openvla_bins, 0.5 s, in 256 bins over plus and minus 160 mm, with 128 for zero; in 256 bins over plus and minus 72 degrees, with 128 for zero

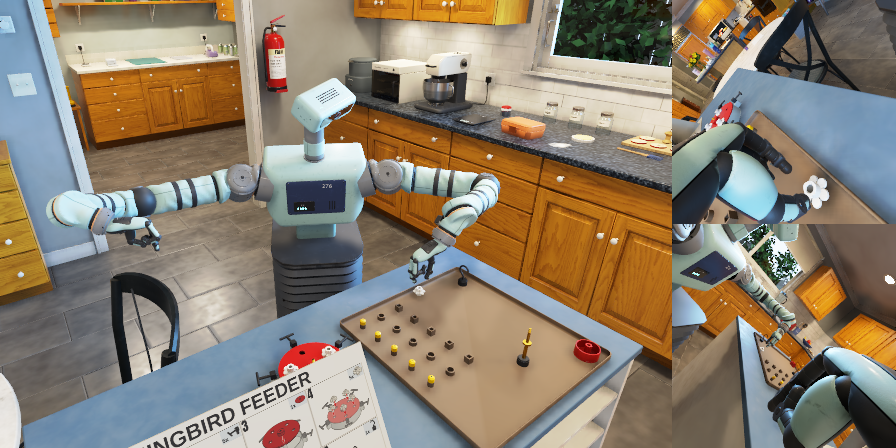R -438 59 1114, 43 79 44, 90 -43 -11, 0, tips 18 37 67, 15 40 105, 5 37 63. L 230 145 1244, 2 89 45, 90 -21 37, 15, tips 13 -20 104, 13 -59 105, 6 -36 62. Base. Camera 752, -1 -89 -45

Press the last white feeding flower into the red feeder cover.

128 129 128 128 128 128 0 128 128 128 128 128 128 128 128 128 127 131 129 128 128 128 45 128 128 128 128 128 128 128 128 128 128 128 128
